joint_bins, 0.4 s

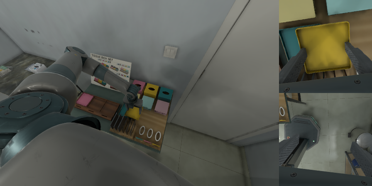R joints 105 69 -70 139 -60 107 -104, 352 -330 551, 0 0 -100, 0 -100 0, 128. L joints 66 50 -114 117 53 -62 90, 421 272 70, 0 0 -100, 19 -98 0, 94. Torso joints 922. Base. Camera 118 37 837, 50 30 -81, 52 -86 0

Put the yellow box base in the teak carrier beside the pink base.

128 128 128 128 128 128 128 255 133 167 116 125 132 151 90 198 128 128 128 128
